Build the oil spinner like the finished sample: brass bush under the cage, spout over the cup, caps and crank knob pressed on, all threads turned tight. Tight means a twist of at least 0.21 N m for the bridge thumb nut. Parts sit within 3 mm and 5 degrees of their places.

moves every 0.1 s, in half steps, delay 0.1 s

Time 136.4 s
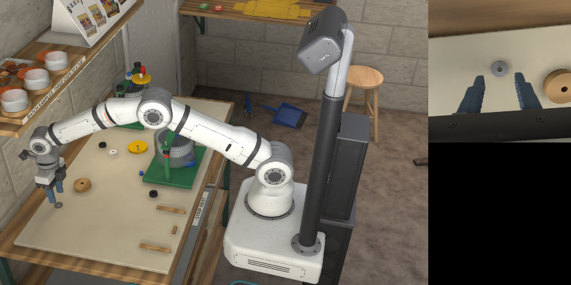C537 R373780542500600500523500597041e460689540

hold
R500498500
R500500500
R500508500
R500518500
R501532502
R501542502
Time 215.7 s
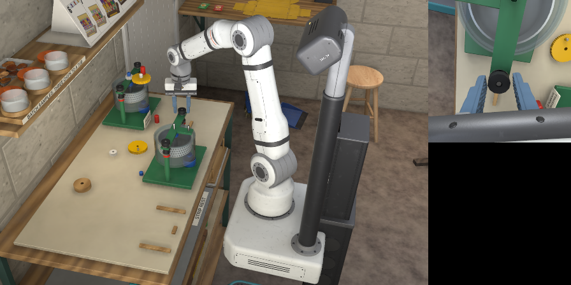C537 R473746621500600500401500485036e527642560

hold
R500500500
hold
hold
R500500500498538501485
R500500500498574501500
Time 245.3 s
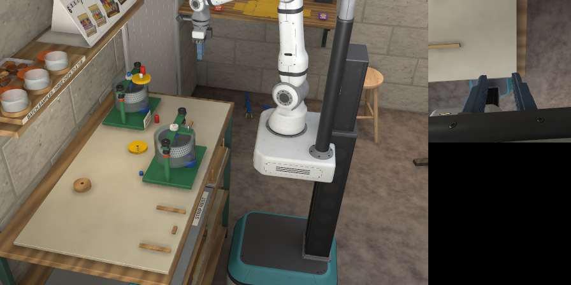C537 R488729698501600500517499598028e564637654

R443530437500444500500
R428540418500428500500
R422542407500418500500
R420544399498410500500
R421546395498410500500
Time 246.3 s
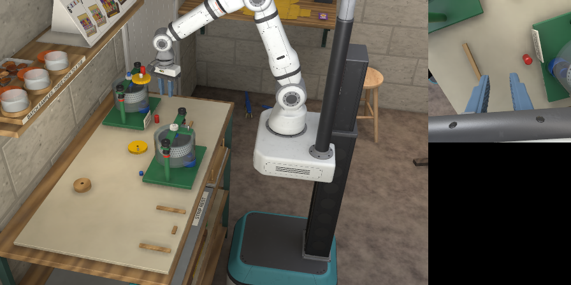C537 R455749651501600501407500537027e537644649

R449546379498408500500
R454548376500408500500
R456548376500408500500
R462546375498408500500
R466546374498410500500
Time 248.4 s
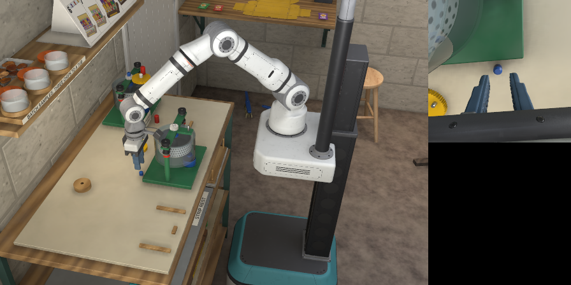C537 R437780583505600499478500402027e506671616

R504542501
R502526502
R500510500
hold
hold
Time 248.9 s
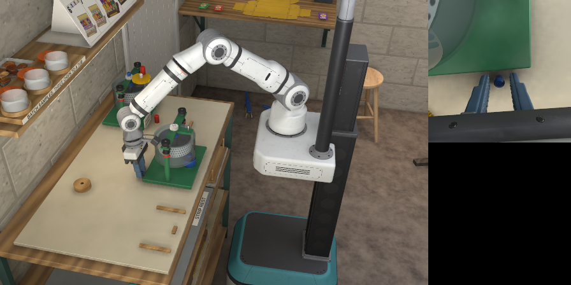C537 R438789583512599497478500402027e501677616

R500500500500500500480
hold
hold
hold
hold
hold
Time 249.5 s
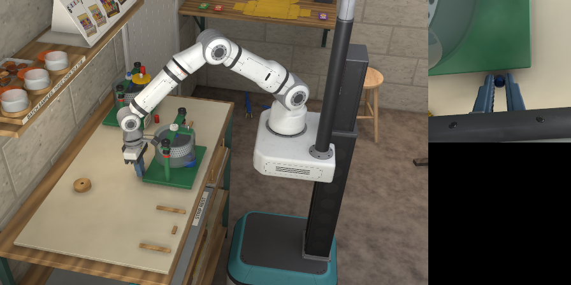C537 R438789584512599497478500402014e501677616

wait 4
R500496500
R500486500
R502470502500502500500
R507442503500506500500
R511416504500510500500
R518394507500516500500
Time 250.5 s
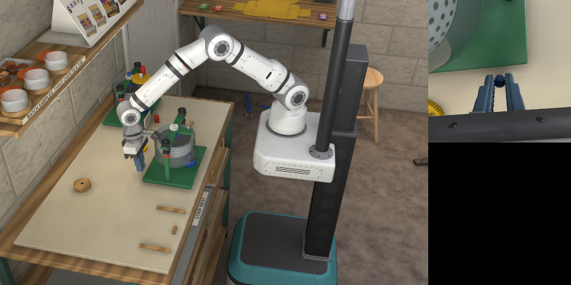C537 R438781584511599497476500403014e503674617

R524386510500522500500
R527390511500524500500
R529402511502526498500
R539420515502536498500
R552430519500552498500
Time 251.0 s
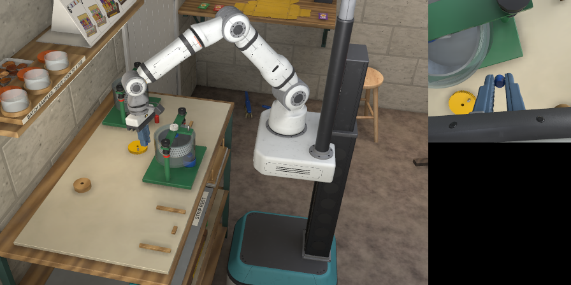C537 R444755586511599495457500410014e516660622

R568432526498568500500
R577434530500576500500
R579444532500576498500
R572454527500570498500
R553468521500554498500
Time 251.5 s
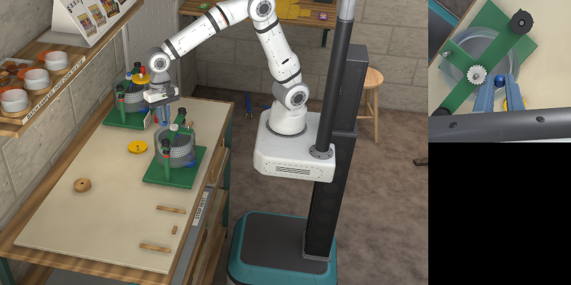C537 R462739593506599489413500450014e536646631

R533480514500534500500
R513492506502516500500
hold
R500500500
hold
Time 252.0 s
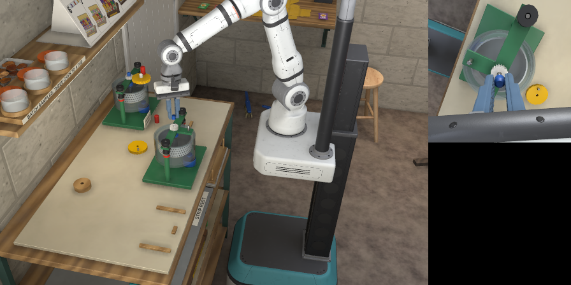C537 R468735596503599489404500470014e546642635

hold
hold
R500512502
R501524504498500500500
R501530504
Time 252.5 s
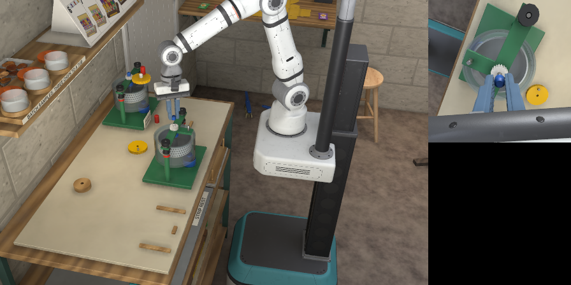C537 R468737596503599489405500470014e546642635

R498526502
R500524502
R500526502
R500526500
R500524500
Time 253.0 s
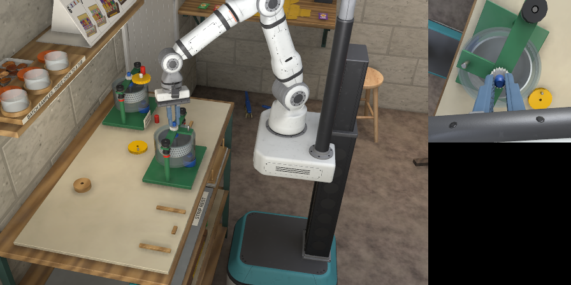C537 R468743596503599488405500470014e543643635

R500524500
hold
hold
R500514500
R500506500
R500500500
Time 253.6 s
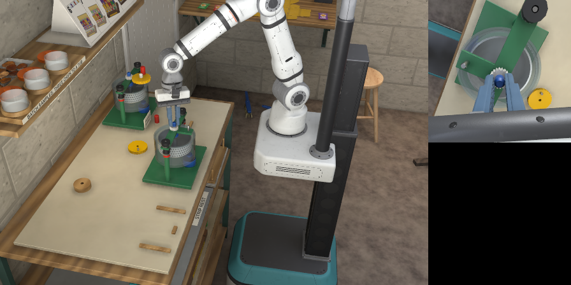C537 R468743596503599488405499470014e543643634

R500498500
R500496500
hold
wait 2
R500498500500500500540
R500498500500500500540
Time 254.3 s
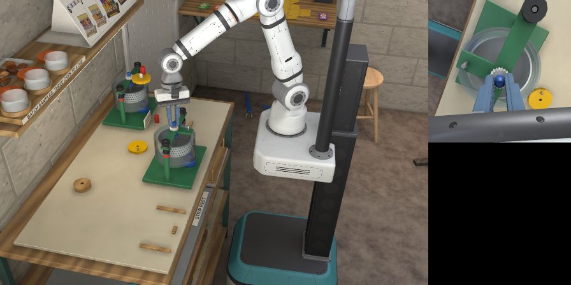C537 R468743596503599488405500470014e543643634

R500498500500500500540
R500498500500500500540
R500500500500500500540
R500500500500500500540
R502500502500500500536
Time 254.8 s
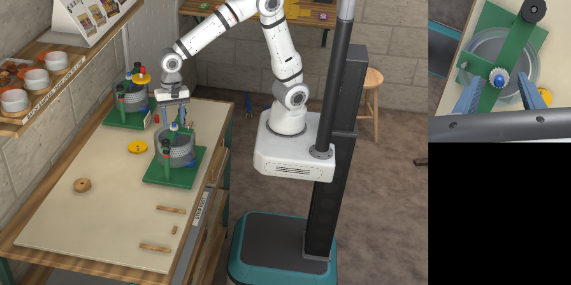C537 R468743596503599488405500470054e543643634

hold
R500500500
hold
hold
hold
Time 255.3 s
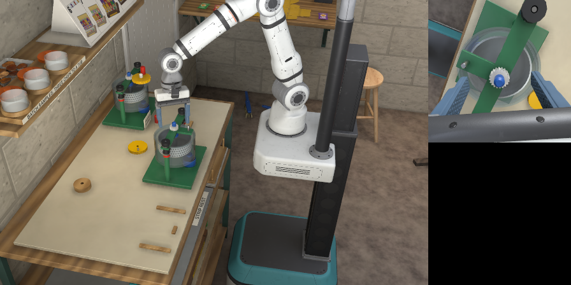C537 R468743596503599488405500470085e543643634

hold
R500498500
R500494502
R496484503
R486482511500496500500
R468492522502486500500
R446514537506472501500
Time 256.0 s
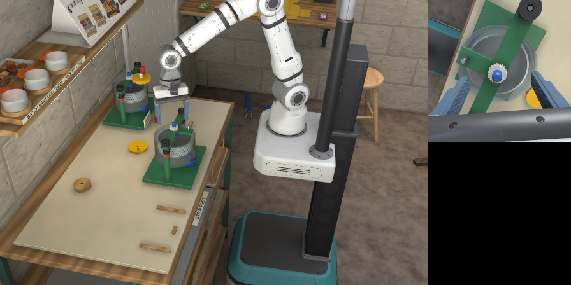C537 R466740598503599488405500468085e543642635

R424532551509460502500
R415552557507456505500
R415572559507458505500
R419586556505462505500
R422594551505464505500
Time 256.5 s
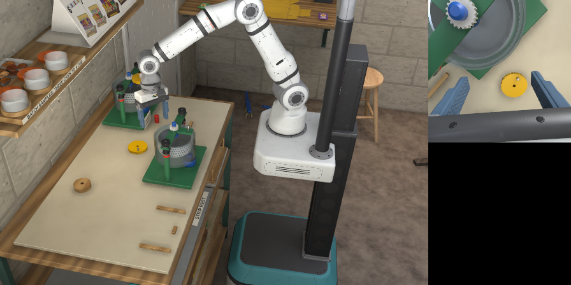C537 R447752611504600495421500439085e527649634

R428592548505466507500
R437582542505468507500
R451564532503474506500
R465544521503484504500
R482524512502492502500
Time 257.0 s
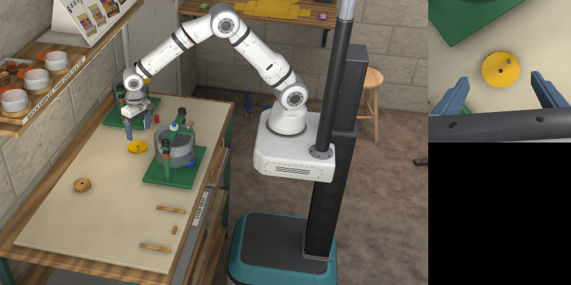C537 R431772621501600499440500420085e509662635

R493508505500496502500
hold
hold
hold
R500508498
R500518500
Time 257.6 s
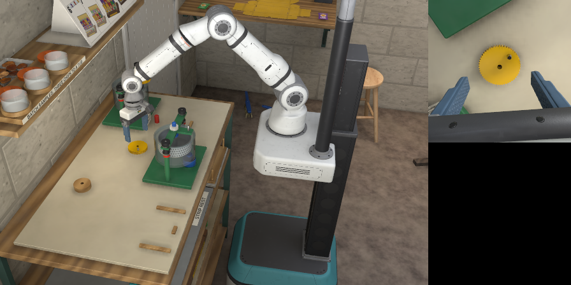C537 R430774622500600499442500418085e507664636

R500536500
R498550500
R498556500
R498552500
R500538500
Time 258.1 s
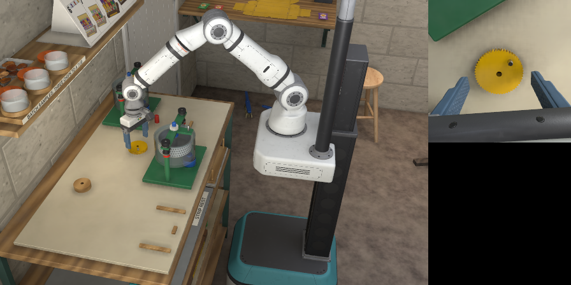C537 R429783622500600499442500418085e503668635

R500526500
R500514500
hold
R502502500
hold
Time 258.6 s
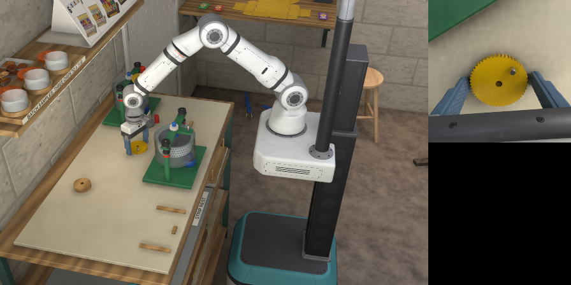C537 R429790622500600499442500418085e500671635

R500500500
hold
hold
R500500500500500500479
hold
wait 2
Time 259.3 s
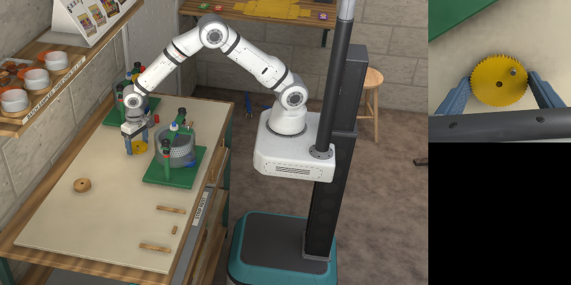C537 R429790622500600500442500418074e500671635

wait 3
R500500500500500500490
hold
R500498500
R500492500
R502480500
R506458499500508500500
R513436495500524500500
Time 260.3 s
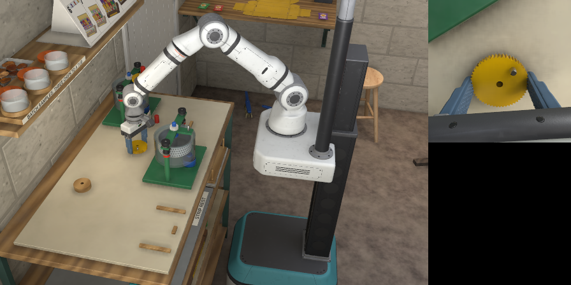C537 R429788622500600500442500418070e501671635

R522416490500548500500
R536406483500574500500
R543400482500590500500
R545398481500598498500
R547402479498598498500
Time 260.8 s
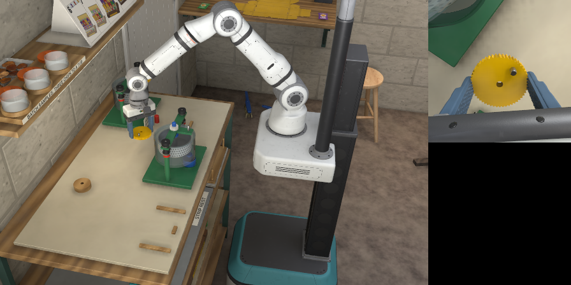C537 R436768619500600500411500454070e513659635

R549412477498598498500
R549426479500598500500
R545440481500598498500
R543452482500598498500
R543458480498600498500
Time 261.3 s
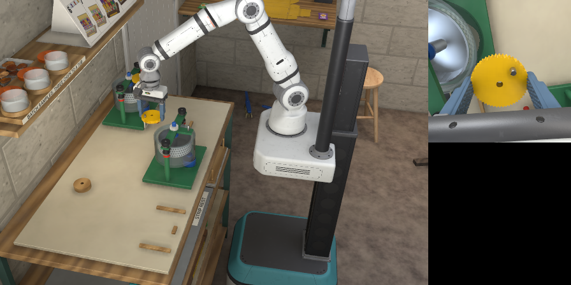C537 R448747614500600500407500537070e529648635

R547460479500600500500
R549462479500598500500
R547466479500598500500
R545470479498598498500
R543474482498598498500
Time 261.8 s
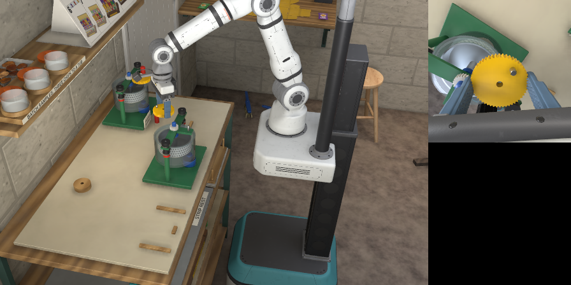C537 R459738609500600500467500595070e541643636

R543476482498598500500
R545476479500598500500
R547476479500598498500
R543478480498594498500
R538482485498584500500
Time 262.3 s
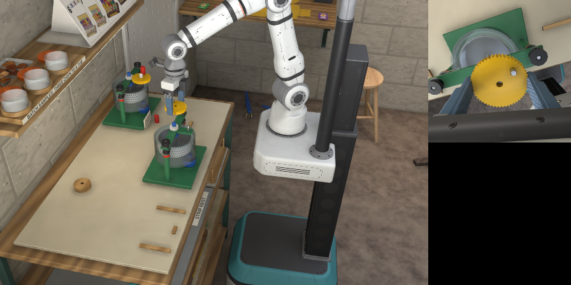C537 R470731604500600500550500587070e551640637

R530484488500564500500
R521490492500542500500
R509494494500524498500
hold
R500498500
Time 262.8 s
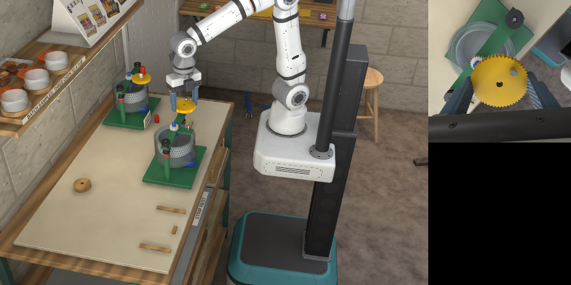C537 R477728601500600500585500552070e557639639

hold
hold
hold
R504510491
R509524482
R514542467500500502500
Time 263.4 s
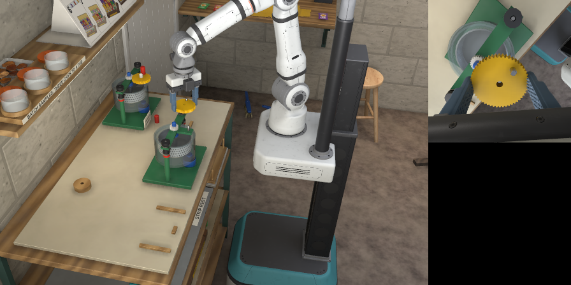C537 R477729601501600500586500551070e556639638

R517552460
R514550469
R509542484
R503530495
R500520500
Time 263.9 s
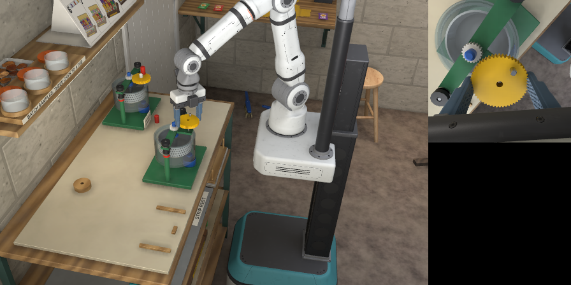C537 R481740594500600500586500551070e553640635

R500508500
hold
hold
R500508500
R500514500
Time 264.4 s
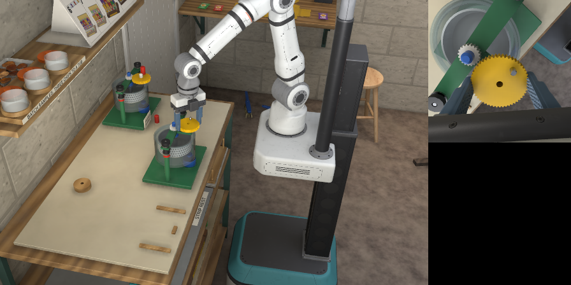C537 R481743594500600500586500551070e552640634

R500520500
R500518500
R500514500
hold
R500502500
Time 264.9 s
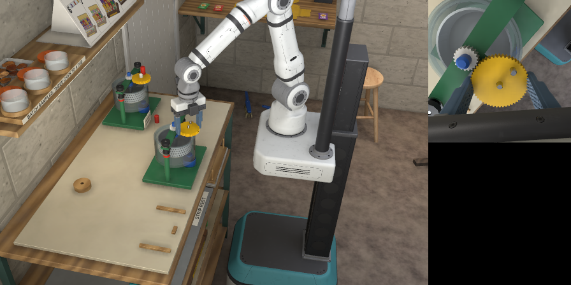C537 R481747594500600500586500551070e550641633

hold
hold
R500500500500500498512
hold
hold
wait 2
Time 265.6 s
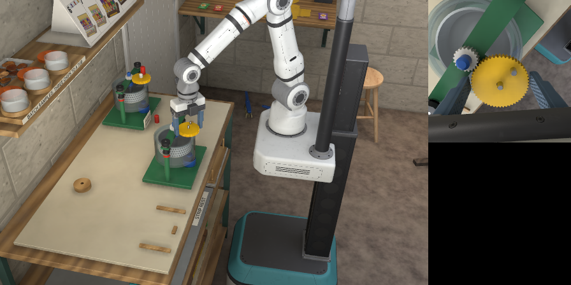C537 R480747594501600500586499551082e550641633

hold
R500496500
R502486500
R500472502
R496456513500494502500
R492448532500488502500
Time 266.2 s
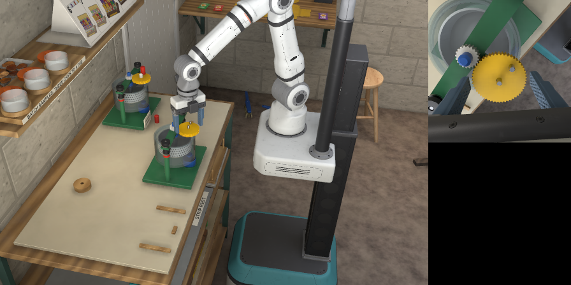C537 R481744594500600500586500551082e551640634

R486460564500476500500
R479480592502466500500
R472498613502456502500
R471508626502452502500
R470514632502448502500
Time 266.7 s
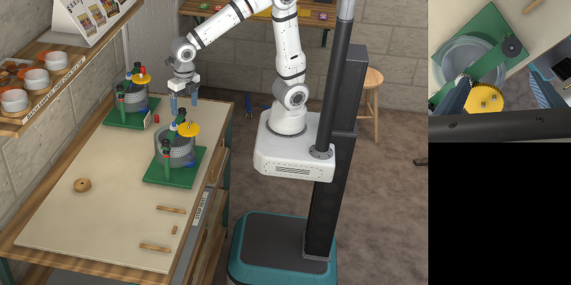C537 R476737614499600500569500573082e556639640

R468520632505448503500
R469524630505448503500
R469526630503450504500
R469530630502450502500
R467532628503450504500
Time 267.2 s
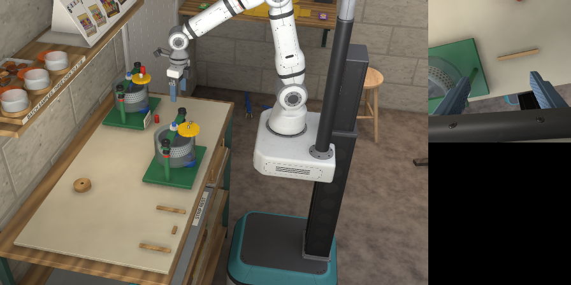C537 R468742647497600500531501595082e553639646

R469534628503450504500
R469534628503450504500
R469534628502450502500
R469534628502450502500
R469534628503450504500
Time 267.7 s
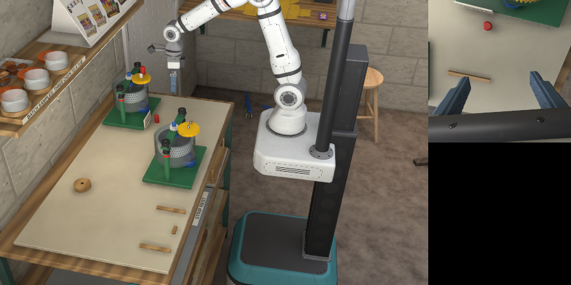C537 R460751678495600498487501599082e541643656

R469534628501450504500
R469534628500450502500
R469534628500450502500
R469534628500450502500
R469534626500450502500
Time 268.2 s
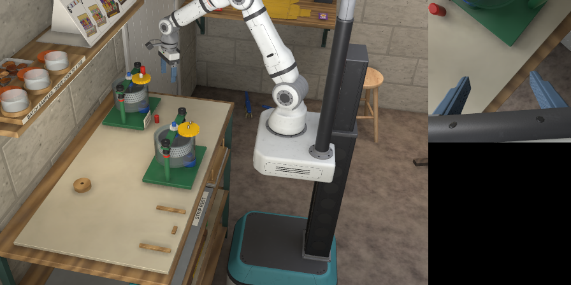C537 R453759710494600495446501584082e528652672

R466534622500450502500
R461534615500452502500
R448530591500456502500
R432528562500460502500
R416526518500460502500
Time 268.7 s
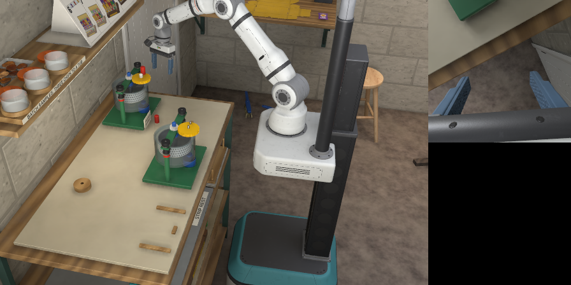C537 R442767738496600491417501556082e515669691

R407528481498460502500
R399528450498456502500
R398530436498454502500
R404530435498456500500
R418526444498462500500
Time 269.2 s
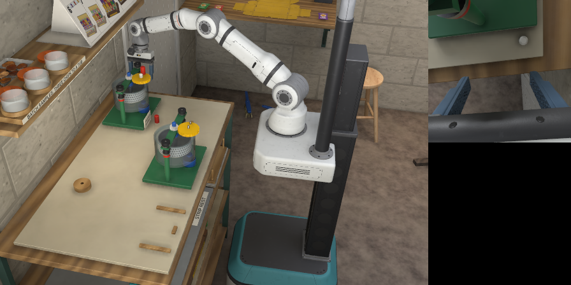C537 R418774730498599489402501521082e499689692

R442518460500472502500
R465510474500484502500
R486502488500492502500
R495502497
hold
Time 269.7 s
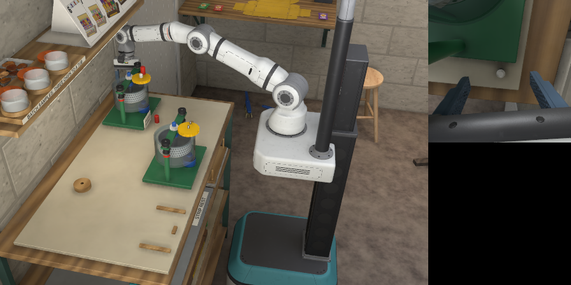C537 R407778722500599488400500503082e490704689

hold
R500510500500500500460
R500522502498500500460
R500540502498500500460
R500548502500500500460
R500544500500500500464
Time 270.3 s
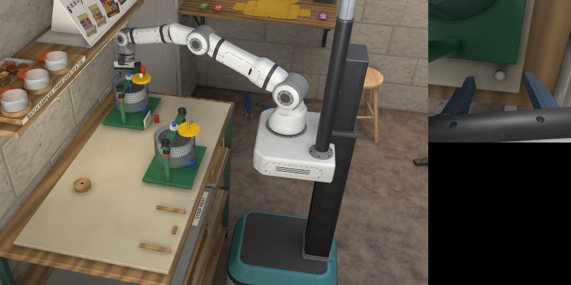C537 R407782722500599487400500503063e489706690

R500530500
R500514502
R500504500
hold
hold
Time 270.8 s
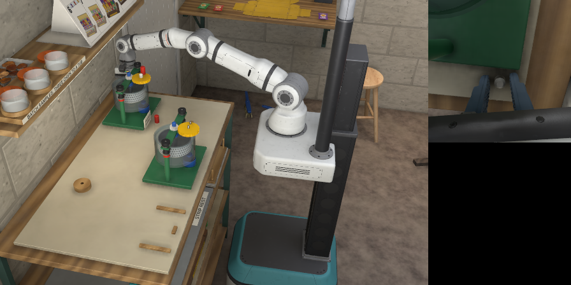C537 R407789723500599487400500503027e488709690

hold
R500498500500500500480
hold
hold
hold
hold
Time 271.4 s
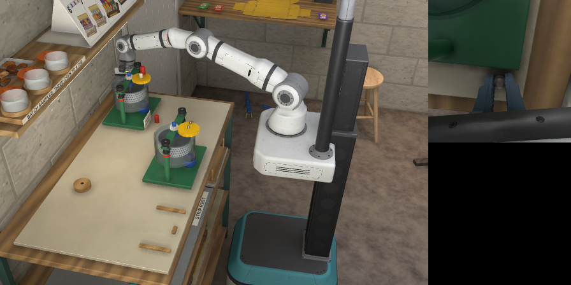C537 R407789722500599487400500503014e488709690

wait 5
R500492502
R502480502
R511464506
R527450515
R551446533500502500500
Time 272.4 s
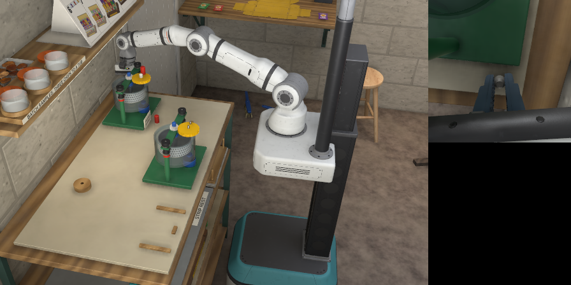C537 R408784723500599487400500503014e489706690

R577452553500504500500
R597462563
R604464568500504500500
R602466554500504498500
R597470531
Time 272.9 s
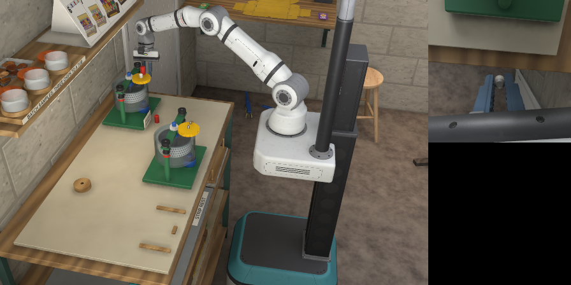C537 R429773737499599487400499506014e502687695

R586472494502502498500
R575470453502504500500
R558468418
R543468392500504498500
R533466382
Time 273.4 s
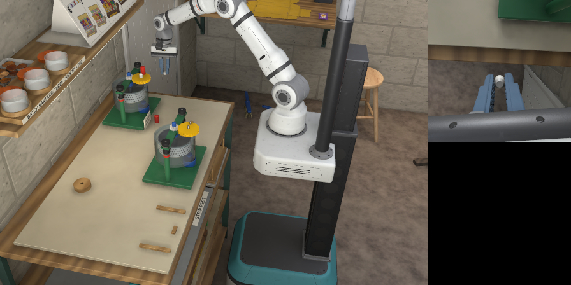C537 R448766729498599488400499508014e516667689

R530464376498504500500
R529464374498504500500
R529464374
R527466375498502498500
R527466375498504500500
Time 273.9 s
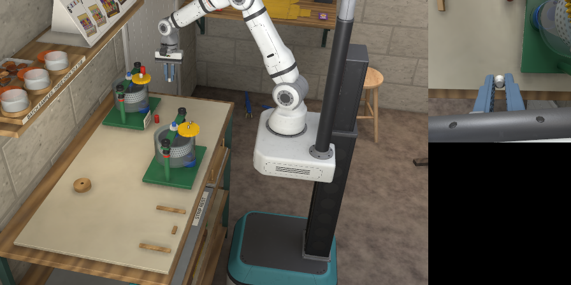C537 R456757697499599488401500511014e527652671

R529464374498504500500
R529464374500504500500
R527464375498504498500
R527464375498504498500
R527464375
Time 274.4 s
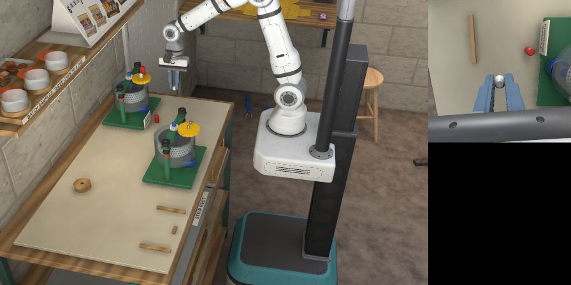C537 R463749666498599488401500515014e541643656

R527464375498504500500
R527466375
R527468375498504500500
R527470373
R527474371498504500500
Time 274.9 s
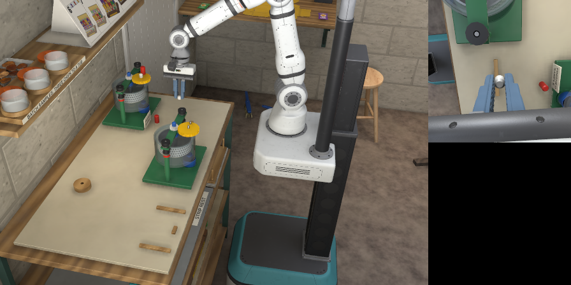C537 R471740635497599488402500518014e554639647

R529480370498504498500
R529486370498504498500
R526488377
R522490390498502500500
R518492413498502500500
